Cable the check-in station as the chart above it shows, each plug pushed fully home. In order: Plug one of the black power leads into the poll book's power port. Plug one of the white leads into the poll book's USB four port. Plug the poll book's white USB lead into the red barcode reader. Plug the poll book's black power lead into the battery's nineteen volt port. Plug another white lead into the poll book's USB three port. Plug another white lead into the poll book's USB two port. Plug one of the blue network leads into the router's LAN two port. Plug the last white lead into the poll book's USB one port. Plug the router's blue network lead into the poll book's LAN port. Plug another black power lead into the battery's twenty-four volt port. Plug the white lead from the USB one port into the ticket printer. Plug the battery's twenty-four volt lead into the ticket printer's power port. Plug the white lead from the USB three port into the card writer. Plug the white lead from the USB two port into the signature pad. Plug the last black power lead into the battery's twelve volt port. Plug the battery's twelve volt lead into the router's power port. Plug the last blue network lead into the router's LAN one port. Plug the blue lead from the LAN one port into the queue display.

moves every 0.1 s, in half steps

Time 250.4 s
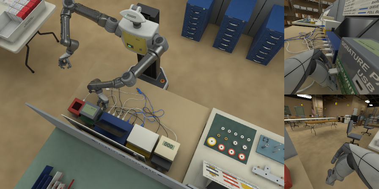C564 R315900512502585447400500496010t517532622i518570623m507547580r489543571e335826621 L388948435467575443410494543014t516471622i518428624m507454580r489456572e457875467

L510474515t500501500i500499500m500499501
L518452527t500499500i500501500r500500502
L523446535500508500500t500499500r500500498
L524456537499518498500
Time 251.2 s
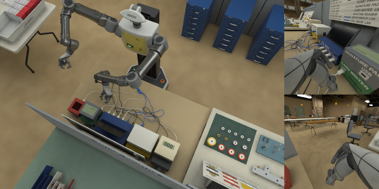C564 R315900512502585447400500496010t517532622i518570623m507547580r489543571e335826621 L394935448449576459433496574014t516471622i518428624m507453580r489457572e468860456

L520484543498560496500
L520486548499560498500
L519490553499560498500
L517494559499560498500
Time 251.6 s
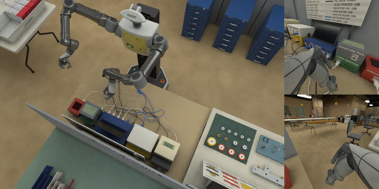C564 R315900512502585447400500496010t517532622i518570623m507547580r489543571e335826621 L397933460437576483473498596014t516471622i518428624m507453580r489457572e478851450

L519506567499558498500
L521518575497556499500
L521534575497550499500
L521550570500540500500
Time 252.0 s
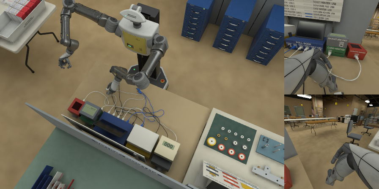C564 R315900512502585447400500496010t517532622i518570623m507547580r489543571e335826621 L401938476436577507511500599014t516471622i518428624m507453580r489457572e482849448

L517554559500524500500
L515548546500510500500
L511528526
hold
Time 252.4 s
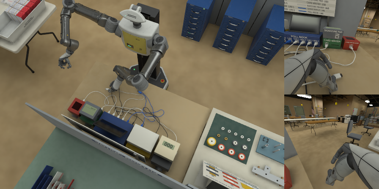C564 R315900512502585447400500496010t517532622i518570623m507547580r489543571e335826621 L403947484437577512519500598014t516471622i518428624m507453580r489457572e480858449

L503500501
hold
L500500500
L486514503
L470532507
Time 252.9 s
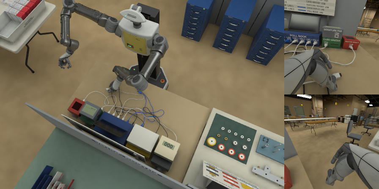C564 R315900512502585447400500496010t517532622i518570623m507547580r489543571e335826621 L401949485437577512519500598014t516471622i518428624m507453580r489457572e479859449

L472536508
L487528505
L499516503
hold
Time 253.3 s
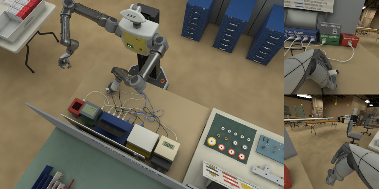C564 R315900512502585447400500496010t517532622i518570623m507547580r489543571e335826621 L398954485437577512518500598014t516470622i518428624m507453580r489457572e476865451

hold
hold
Lt500499500i500502500
L503502501t501496500i501505500
hold
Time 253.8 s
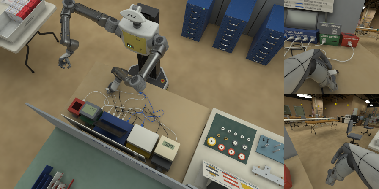C564 R315900512502585447400500496010t517532622i518570623m507547580r489543571e335826621 L398954485437577512519500598010t517468622i518431624m507453580r489457572e476865452

Lt501496500i501505500
Lt500496500i500505500
Lt500496500i500505500
Lt500499500i500501499
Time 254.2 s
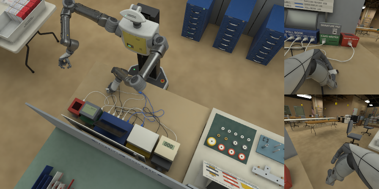C564 R315900512502585447400500496010t517532622i518570623m507547580r489543571e335826621 L398954485437577511518500598005t517465622i518435624m507453580r489457572e476865452

Lt500494498i501506497m500500499r500500498
L503498501t501487496i502513494m500500497r501500497
L503482501t503475490i505524486m500500496
L501464502501498502500t505464481i508533475r500500497
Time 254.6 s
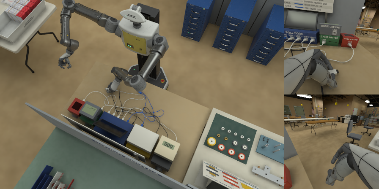C564 R315900512502585447400500496010t517532622i518570623m507547580r489543571e335826621 L398952485437577512518500598003t517464622i519437623m507453577r490457569e476864451

L500452500501484502500t505464480i508533475m500500497r500500497
L498448496501470502500t504468484i507530479m500500497r500500497
L492444489500456500500t503474488i506526484m500500497r500500497
L484440479500448500500t503476489i505524486m500500497r500499497
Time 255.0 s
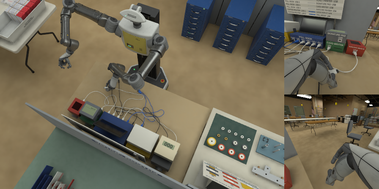C564 R315900512502585447400500496010t517532622i518570623m507547580r489543571e335826621 L396941483436577496494500600002t517463622i519436623m507453573r489456565e473860453

L476444467500444500500t503472487i506527483m500500497r500499497e459490526
L471452457500442500500t504468484i507530480m500500497r500499497e447472537
L467462450500442500500t505465481i508532476m500500497e450480538
L463468447498442501500t505462477i508535472m500499497r500499498
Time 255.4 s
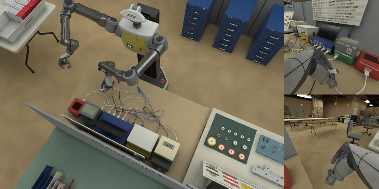C564 R315900512502585447400500496010t517532622i518570623m507547580r489543571e335826621 L390932472443577471454499589002t517463622i519436623m507453569r489455561e464857459

L463478442498442501500t505462478i509535472e451504541
L462484441500442500500t505463478r500498499e446500548
L462490441500444500500t505463478
L462494441498448501500t505464479
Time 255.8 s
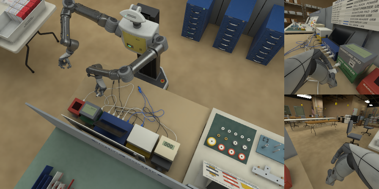C564 R315900512502585447400500496010t517532622i518570623m507547580r489543571e335826621 L382929458461577450421500561002t518461622i519435623m507452568r489453560e453858469

L469500449498456501500t505464479e457540552
L476502454498468501500t505464478e465536545
L480506454498482501500t505464478
L480506454t505464478
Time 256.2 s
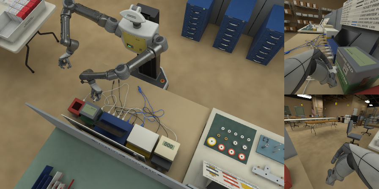C564 R315900512502585447400500496010t517532622i518570623m507547580r489543571e335827621 L376931447473577442410500543002t518461622i519435623m507452568r489453560e446864478

L487502471t505464478
Lt505464478i509537471
Lt504466480i508536473
L503498501t503471484i507533478m500499499r500500499
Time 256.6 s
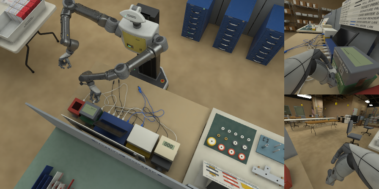C564 R315900512502585447400500496010t517532622i518570623m507547580r489543571e335827621 L375931445472577442410500544002t518461622i519434623m507452567r489453560e445865479

Lt502476488i506529483m500499498r499499498
L499498498503500496500t501481491i504524487m500499498
L496496497505500493500t501484493i504521490m500500499
L496496497503500494500t501483493i503519490m500500501r500500501
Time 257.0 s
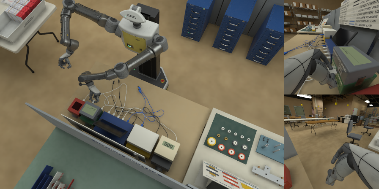C564 R315900512502585447400500496010t517532622i518570623m507547580r489543571e335827621 L374931444475579444410502544004t517463622i519436623m507451566r488453559e444865481

Lt502482492
Lt502482492
L504498500t501482493
Lt502482493i497518490m500501501r500501500
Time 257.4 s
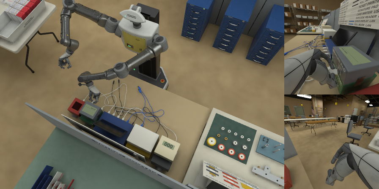C564 R315900512502585447400500496010t517532622i518570623m507547580r489543571e335827621 L374931444475579444410503544003t517463622i525437624m507451567r488453560e443866482

Lt502482493
hold
hold
hold
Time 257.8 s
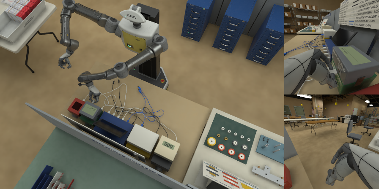C564 R315900512502585447400500496010t517532622i518570623m507547580r489543571e335827621 L374931444475579444410503544003t517463622i520436624m507452568r488453560e443866482

L505496502
hold
hold
hold
L505498502499498503500
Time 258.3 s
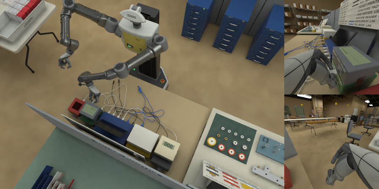C564 R315900512502585447400500496010t517532622i518570623m507547580r489543571e335827621 L374931444475579444410503543003t517463622i520436624m507452568r488453560e443865482

L507498501500498504500
L506498499
L503496496
L501496497
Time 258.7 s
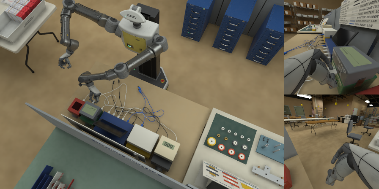C564 R315900512502585447400500496010t517532622i518570623m507547580r489543571e335827621 L374931443474579444410501543003t517463622i520436624m507452568r488453560e444865481

L501498497
L501498497
L503498496
L503498496
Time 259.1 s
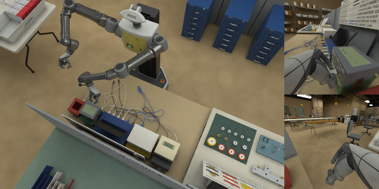C564 R315900513502585447400500496010t517532622i518570623m507547580r489543571e335827621 L374931443474579444410501543003t517463622i520436624m507452568r488453560e443865481

Lt504478490i503522487
L502498499t505474488i505525484
Lt505470485i505528481
Lt506465481i507532476
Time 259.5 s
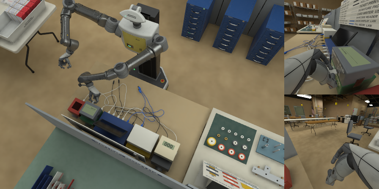C564 R315900512502585447400500496010t517532622i518570623m507547580r489543571e335827621 L373931443474579444410501543003t517463622i519436624m507452568r488453560e443866482

Lt507462477i509535472
L502498499t507462477
L501498497t507462478
L501498493t507463478
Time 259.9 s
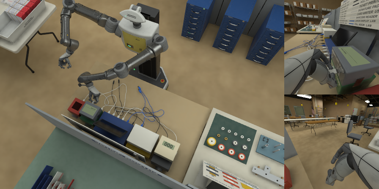C564 R315900513502585447400500496010t517532622i518570623m507547580r489543571e335827621 L373931442474579444410501543002t518462622i519435623m507452568r488453560e443866482

L499498489t506463478
L497498486t506463478
L496498479t506464478
L495498478t506464479
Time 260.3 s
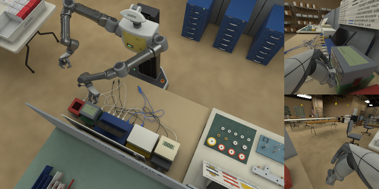C564 R315900513502585447400500496010t517532622i518570623m507547580r489543571e335827621 L372931441474579444410501543002t518461621i518434623m507452568r488453560e442866484

L498498479t505464479
Lt505464479
Lt505465479
Lt505464479
Lt503472485i506530481
L504498495t501490496i502512495
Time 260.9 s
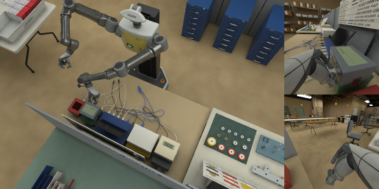C564 R315900513502585447400500496010t517532622i518570623m507547580r489543571e335827621 L372931441474579444410501543002t518461622i518434623m507452568r488453560e442866484

L506498503t500501500i500500501
L505498506i500499500
Li500499500
Lt500500499i500499500
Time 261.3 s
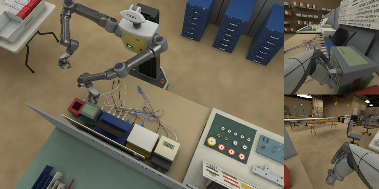C564 R315900512502585447400500496010t517532622i518570623m507547580r489543571e335827621 L372931441474578444410501543005t517463622i518433623m507452568r488453560e442866483

L505492504t500502500i500497500
L511472517t499507500i499494500m500501504r500501503
L520450530m500501506r501503506
L523448535501508502500i499498500m500500506r501503507
